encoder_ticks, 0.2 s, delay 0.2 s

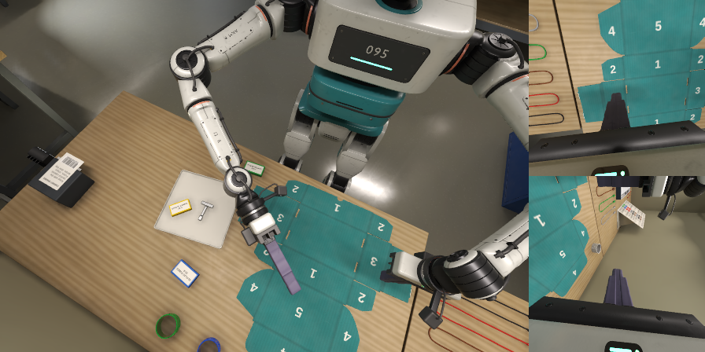R joints 80 35 -98 83 -12 2 6, 668 5 222, 60 77 -24, 17 18 97, 0. L joints 88 39 -93 77 93 -84 36, 549 236 121, -1 -8 -100, -3 -100 8, 0. Torso joints 364. Base. Camera 708 -65 809, -40 -13 -91, -37 93 3
2961,2442,937,2994,1913,2073,2120,0,3053,2497,992,2925,3111,1096,2455,0,364,0,0,2048

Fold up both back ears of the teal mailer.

2996,2394,872,2935,2124,1887,2281,0,3040,2474,989,2890,3098,1109,2444,0,364,0,0,2048
